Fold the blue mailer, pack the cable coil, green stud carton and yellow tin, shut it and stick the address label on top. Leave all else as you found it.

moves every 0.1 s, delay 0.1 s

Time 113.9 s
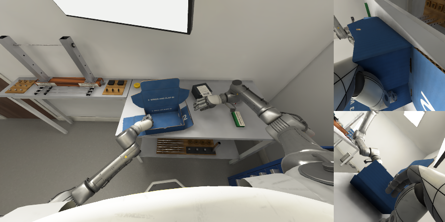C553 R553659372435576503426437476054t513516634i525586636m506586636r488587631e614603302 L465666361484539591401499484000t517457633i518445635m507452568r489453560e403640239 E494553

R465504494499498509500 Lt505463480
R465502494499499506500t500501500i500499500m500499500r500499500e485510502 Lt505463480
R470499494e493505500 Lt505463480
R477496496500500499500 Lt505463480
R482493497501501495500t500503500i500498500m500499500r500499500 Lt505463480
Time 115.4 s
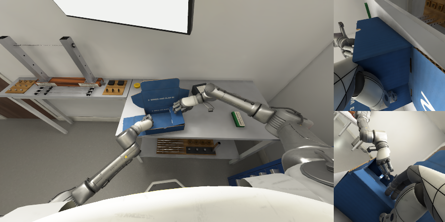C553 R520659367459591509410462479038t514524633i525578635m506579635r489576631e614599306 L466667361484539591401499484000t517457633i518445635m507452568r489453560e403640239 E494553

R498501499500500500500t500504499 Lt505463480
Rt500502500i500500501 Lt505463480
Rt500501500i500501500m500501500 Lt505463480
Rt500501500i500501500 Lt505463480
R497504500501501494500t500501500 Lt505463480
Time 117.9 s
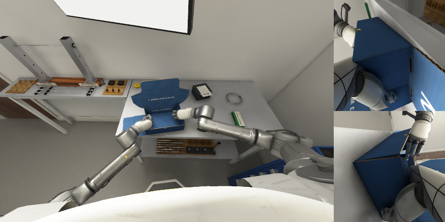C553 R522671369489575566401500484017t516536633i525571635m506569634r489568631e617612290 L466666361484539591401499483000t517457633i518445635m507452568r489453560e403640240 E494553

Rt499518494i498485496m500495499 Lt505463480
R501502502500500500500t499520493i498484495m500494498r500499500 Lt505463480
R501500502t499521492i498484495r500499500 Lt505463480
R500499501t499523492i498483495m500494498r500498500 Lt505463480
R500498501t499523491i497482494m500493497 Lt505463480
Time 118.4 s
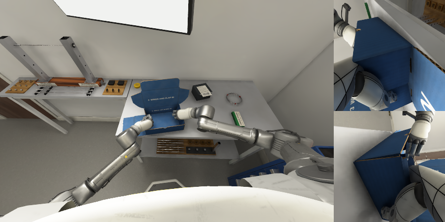C553 R522671370489575566401500484015t517537633i525569635m506567634r489566631e617611290 L466667361484539591401499483000t517457633i518445635m507452568r489453560e403640240 E494553

Rt499524490i497481493m500492497 Lt505463480
R501500501t499526490i497480493m499491497r500495498 Lt505463480
R501502501t499526489 Lt505463480
R500503501t499527488i497480492m499490496r500495498 Lt505463480
Rt499528488i497479492m500490496 Lt505463480
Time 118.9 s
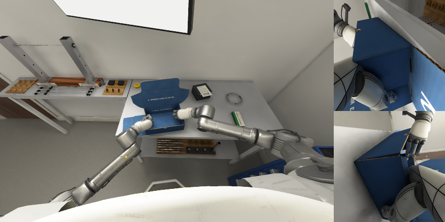C553 R523671370489575566401500484011t517539633i525568635m506566634r489564631e618611289 L466666361484539591401499483000t517457633i518445635m507452568r489453560e403640239 E494553

Rt499529487 Lt505463480
Rt499530487i498479492m500490496 Lt505463480
Rt499531486 Lt505463480
R500503500501501500500t498527488i498483493m499491496 Lt505463480
R500507499505501501500t496521491i497487495m499493497r500497499 Lt505463480
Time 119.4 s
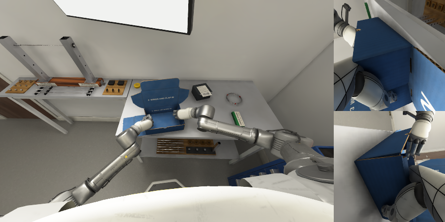C553 R523671370489574566401500484009t517540633i526566635m507565634r489563631e617611290 L466667361484539591401499483000t517457633i518445635m507452568r489453560e403640240 E494553

R500511499508500501500t495516493i497489496m499495497r500498499 Lt505463480
R500513499508500501500t494514495i498491497m500495498 Lt505463480
R500515499507500501500t501514495m500498499r500499500 Lt505463480
R501517498508500501500t501514496i499494498 L499507502t505463480
R501518498510499502500t501513496i499497499m500501500 L499508502t505463480
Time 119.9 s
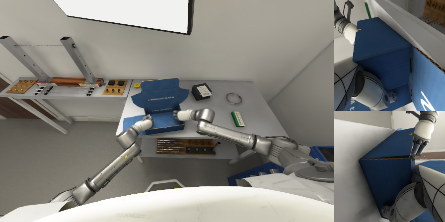C553 R523672371489568572401500485007t517539633i524561633m506562633r489562630e616617285 L466667362484538591401499483000t517457633i518445635m507452568r489453560e404640240 E494553

R501517498510498502500t501512497m500501501 Lt505463480
R501516498509498502500t501512497i500499500 Lt505463480
Rt501512496 Lt505463480
Rt501512496 Lt505463480
Rt501512496 Lt505463480
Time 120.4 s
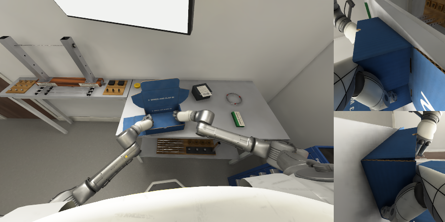C553 R522672370490567574401501486008t516537633i524560633m506563634r489562631e615619283 L466667362484539591401499483000t517457633i518445635m507452568r489453560e404640241 E494553

Rt501512496 Lt505463480
R502514499t500507498i500500499 Lt505463480
R502512499507499502500t500501500i500501500 Lt505463480
R501511499506499502500t500499500m500501500r500501500 Lt505463480
R501508499505499502500 Lt505463480
R501506499505499501500i500501500m500502500r500502500 Lt505463480
R501504500504499501500t500499500i500502500m500502500r500502500 L498507502t505463480
R501501500502500501500t499496499i500504500m500504500r500504500 Lt505463480
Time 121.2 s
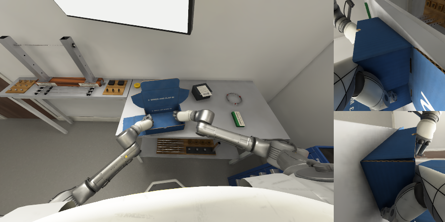C553 R522672370491568573401501486011t516535634i524561633m506564634r489563631e615618283 L466667361484539591401499483000t517457633i518445635m507452568r489453560e403640240 E494553

R501497500501500500500t499493500i500508501m500507501r500509500 Lt505463480
R501487500498499500500i501509502m500507501r500509501 Lt505463480
R500470500491499500500i501507502 Lt505463480
R500458500485499499500i501504501 Lt505463480
R500454499482499498500m500501500 Lt505463480
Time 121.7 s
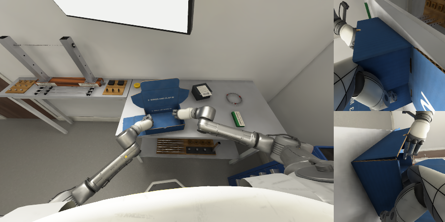C553 R523666369491573568401500486027t515529634i525571635m506573635r489574631e618612288 L465667361484539591401499483000t517457633i518445635m507452568r489453560e403640240 E494553

R498459498482500498500t499497500i500503500m500503500r500502500 Lt505463480
R493472497483504499500t499494500i500506500m500506500r500506500 Lt505463480
R488486495483508500500t499491500i500509500m500509500r500509500 Lt505463480
R485495494484511501500t498490500i500510500m500510500r500510500e486506511 Lt505463480
R484499495486512501500 Lt505463480
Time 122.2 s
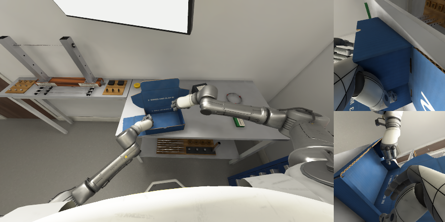C553 R521650367495590542400498492040t514523634i525579635m506579635r489580632e621593304 L466667361484539591401499483000t517457633i518445635m507452568r489453560e403640239 E494553

R484500495487512501500 Lt505463480
R484501494487512501500t500499500 Lt505463480
R484502494486512501500 Lt505463480
R483503494487512501500 Lt505463480
R483506495488513501500 Lt505463480
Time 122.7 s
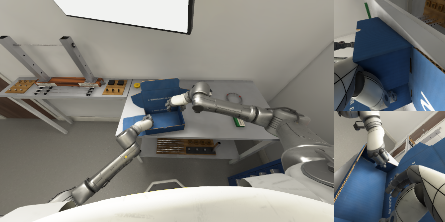C553 R513650363500598518401497515054t513516634i525585635m507586635r488586632e612599307 L466666361484539591401499483000t517457633i518445635m507452568r489453560e403640239 E494553

R484514495489513501500 Lt505463480
R484526495491513501500 Lt505463480
R486535496494512500500 Lt505463480
R489539497497509500500 Lt505463480
R493538498500506500500 Lt505463480
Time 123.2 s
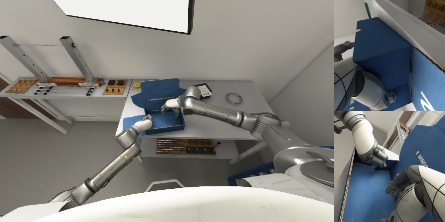C553 R505660360500600499408500539054t513516634i525585635m507586635r489586632e603609306 L466666361484539591401499483000t517457633i518445635m507452568r489453560e403640239 E494553

R496533499 Lt505463480
R499524500 Lt505463480
R500513500 Lt505463480
Lt505463480
Rm500501501 Lt505463480
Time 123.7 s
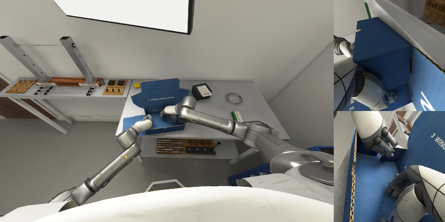C553 R503674360499600499410500544053t513515634i525585635m507585634r489586632e598616302 L466666361484539591401499483000t517457633i518445635m507452568r489453560e403640240 E494553

Lt505463480
R501507499t500501501i500502501 Lt505463480
R501510499 Lt505463480
R501512499m500502502 Lt505463480
R501513499i500503500 Lt505463480
Lt505463480
Rt500502500i500504500 Lt505463480
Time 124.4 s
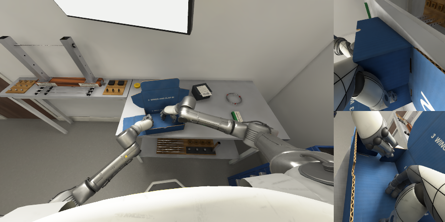C553 R502674360500600499410500544053t513515634i525584635m506584635r489586632e598616303 L466667362484539591401499483000t517457633i518445635m507452568r489453560e403640241 E494553

Rm500503501 Lt505463480
Ri500504500 Lt505463480
Rt500503500m500504501 Lt505463480
Rm500504502 L498506502t503476490i505524488
R501514499 L498505501t501496499i501504499
Ri499504501 L499504501t500501500i500499500
L499503500509501500500
Rt501504500m500505502 L498498499505501500500t500500499i500500499
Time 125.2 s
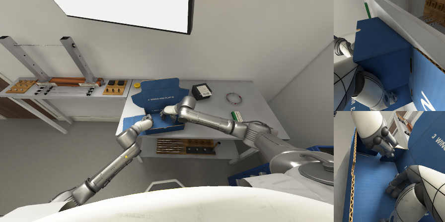C553 R502674360500600499410500543054t513515634i525585635m506584635r489586632e598616303 L466666361484538591401499483000t517459634i518443636m507452568r489453560e404640240 E494553

L497489496498501499500t500500499i500500499
R502513499m500506502 L497480494491500497500t500503499i500496499
Ri500505501 L497477492486500496500t499507500i499490500m500499503r500502504
Rt501505501 L496478492483500497500t498511501i498487500m500500505r500501505
Rm501507502 L493479492482501497500t498511501i498488501m500501508r500501506
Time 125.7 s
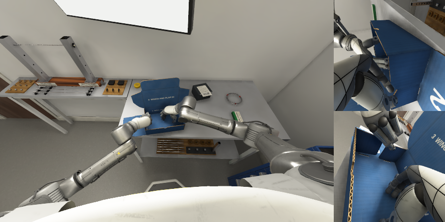C553 R503674360499600499410499543053t513515634i525585636m506584635r489586632e598616303 L464658357486553583401500483005t516465633i517436635m507451570r489454563e392634247 E494553

Ri500505500 L490479492481501496500t498511500i499490500m500501505r500501506
L485481492481502495500t498510500i500490500m499499504
L480483491482503494500t498511500i500489500m500500502r500501503
Rt501505500m500507502 L473484491482504493500i500491500m500500502r500501502e460449514
L468485491482504492500m500500502e460442510
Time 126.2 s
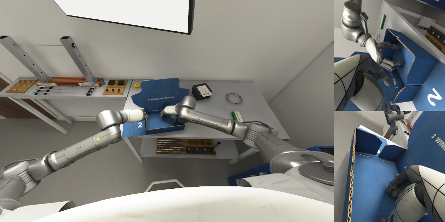C553 R503674360500600499410500544054t513515635i525586636m507585635r489586632e598616303 L457649352495578562401504486031t513482634i516418635m507452578r489456570e373614261 E494553

Rt501505499m500508502 L466487492482504492500t500501500m500501502
L470489494485503493500m500501502
L483493497491502496500
hold
Rt501506500m500509502 L499500500499500500500
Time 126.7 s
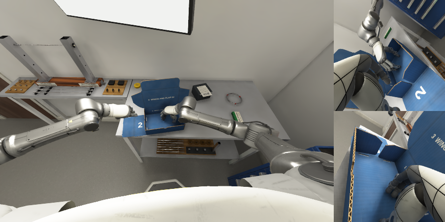C553 R503674360499600499410500544054t513515634i525586635m507585635r489586632e599617302 L445644348507590542401512490034t513484634i516414635m507453580r489457571e357587264 E494553

L500500501
R501513499i500503500
L500501501t500499500i500498500
Rm500509502 Lt503483501i501487500m499500512r500501504
Rt501506500 Lt508453495i504463493m498478544r499496529
Lt514429479i508441476m497424551r496458556
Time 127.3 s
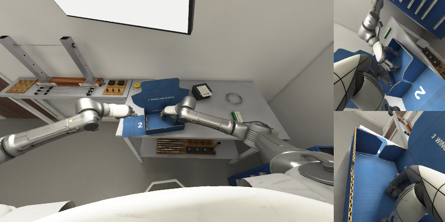C553 R503674360499600499410500544054t513515634i525586635m507585635r489586632e599616302 L445644348507590542401512490032t514480634i516410635m507454584r489457572e357587265 E494553

Ri500502500 Lt514433468i509455477m499390516r493400537
Rt501507500m500510502 Lt510457472i508477483m500414486r493396500
Ri500502501m500510503 Lt504482485i505493493r496435475
Lm500492493
Lt500502501i501505505m500515511r500501501
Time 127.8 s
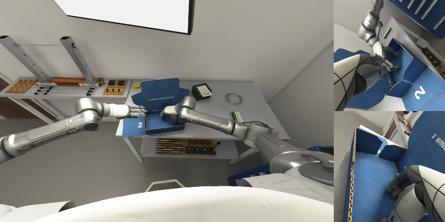C553 R503674360500600499410500544054t513515634i525586635m507585635r489586632e598616302 L445644348507590542401512490036t530398604i528351611m504341617r481349611e357587265 E494553

Ri500502500 Lt499507501i502515513m501575518r503546523
Rm500511502 Lt498512500i503520515m501610481r507599507
Rt501507500i500501500 Lt498513499i502522514m501587441r508602455
Lt499510499i501515508r504559437
Lt499506499i500510505
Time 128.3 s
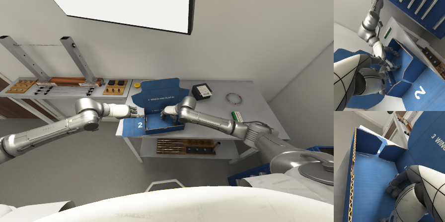C553 R503674360499600499410500544054t513515634i525586635m507585635r489586632e599616302 L445644348507590542401512490000t528407603i531371626m505453600r488447610e357587265 E494553

Lt500503498m500500494
Lr500499494
L495503499498498500500t500502501m500500497r500499495
Rt501508500m499512503 L483509496494491499500
Ri500500501 L472514494491486498500
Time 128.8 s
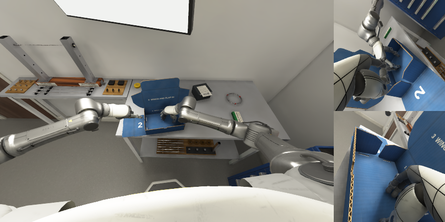C553 R503674360499600499410500544054t513516634i525586635m507585635r489586632e598616302 L444645347506591541401512489000t528413600i531381631m505457575r489460564e356586264 E494553

L468516492489485498500m501500497
L468516493489484498500t500501501
L468516493489484499500
L468516493489485499500
R501513499i500500499m500511502 L467516493489485498500m500500497
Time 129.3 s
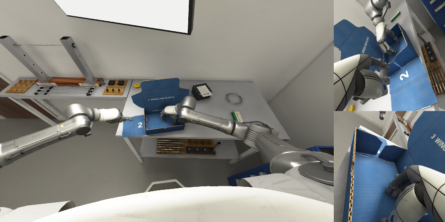C553 R503674360499600500410499544054t513515634i525586636m506586636r489586632e599616302 L427653343500597524409510459000t527414601i531381631m506457573r489459563e353586255 E494553

L467516493489484498500
R501512499 L468516493489484499500
R501512499499500500500m501511502 L470522494490486499500
L478535495493490499500m500500497
L487540497496494500500
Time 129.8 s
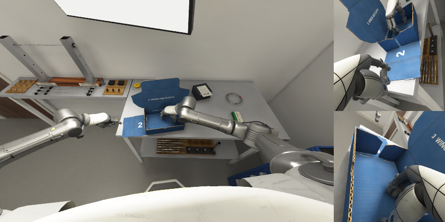C553 R503674360500600499410500544054t513516634i525586635m506586635r489586632e599616302 L409663338500600504425503434000t527414601i531381631m506457572r489459563e351584249 E494553

R501512499t501508499 L497532499
Rm500510503 L505519501
L512508502500500501500
Rt502509499 L514500502
L509496502
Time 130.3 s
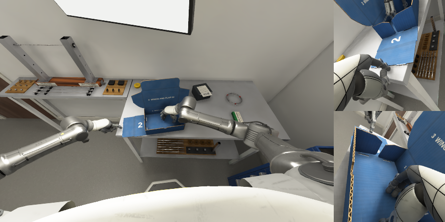C553 R503674360500600499410500544054t513516634i525586635m506586635r489586632e599617302 L408676338501600500429501430000t527415602i531381631m505456570r489459563e355592249 E494553

Ri500500501 L506492501i502498499
Ri500500501m501510503 L507486501
L509481501i503496498
Rt501507500 L513479502i504494498
Rm500511503 L516479502
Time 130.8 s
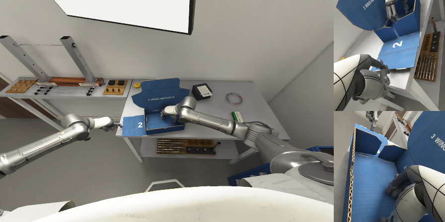C553 R503674360499600500410499544051t513517633i525585636m507585635r489586632e599617302 L411671338500600500429500429000t527415602i528388633m505456570r489459563e354591249 E494553

L520480503i506489496
Rt501506500m500512503 L520485502i507487495
L515493501i508483494
Rt501505500i500502500 Li509481493
Li509483494
